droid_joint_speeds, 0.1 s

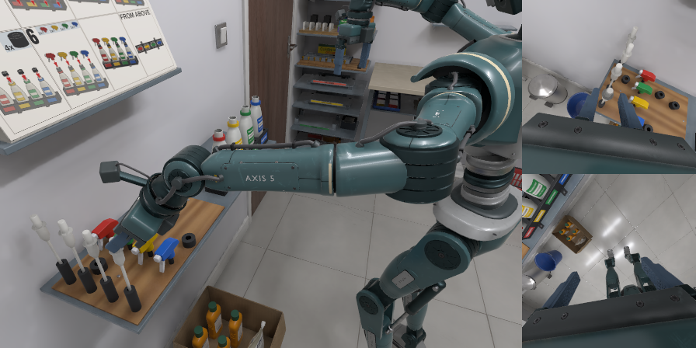R joints 113 2 -87 78 -68 98 -101, 411 68 355, 0 0 -100, 0 -100 0, 110. L joints 77 110 -89 72 90 -37 10, 282 833 215, 49 50 -72, 71 -70 -1, 34. Torso joints 479. Base. Camera -171 878 611, 65 -51 -56, -62 -79 1

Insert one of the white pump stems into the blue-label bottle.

[0.00, 0.01, 0.00, 0.01, 0.00, 0.00, 0.00, 0.00, 0.02, -0.18, -0.13, -0.24, 0.13, 0.10, -0.12, 0.69, 0.000, 0.000, 0.000, 0.00]
